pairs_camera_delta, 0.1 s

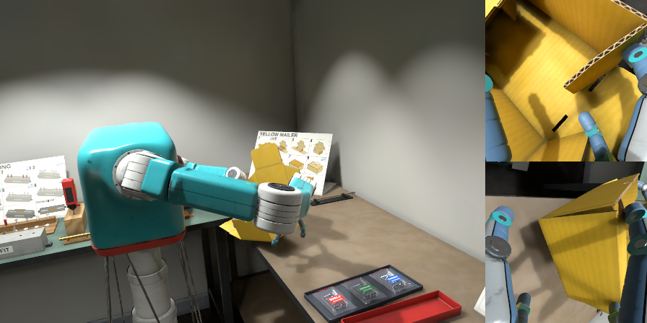R 128 205 1231, -17 61 77, 40 -67 62, 126, tips 0 -73 123, 77 0 121, 0 85 117, -73 0 123. L 45 228 1443, 33 77 -54, -93 17 -33, 126, tips 0 75 119, 99 0 106, 0 -79 118, -30 0 124. Base. Camera 1461, -8 -96 -26

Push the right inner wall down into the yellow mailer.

R: position x=-18 y=+2 z=+20 rotation rx=-4.1 ry=-4.0 rz=-2.2 thumb thumb_x=+0 thumb_y=-1 thumb_z=-1 index index_x=-10 index_y=+0 index_z=+4 middle middle_x=+0 middle_y=-27 middle_z=+11 ring ring_x=+0 ring_y=+0 ring_z=+0 | L: position x=+5 y=-2 z=-12 rotation rx=-0.7 ry=+1.3 rz=+0.1 thumb thumb_x=+0 thumb_y=-11 thumb_z=+3 index index_x=+0 index_y=+0 index_z=+0 middle middle_x=+0 middle_y=+13 middle_z=+6 ring ring_x=+4 ring_y=+0 ring_z=-1 | base forward=+0 left=+0 turn_left=+0.0
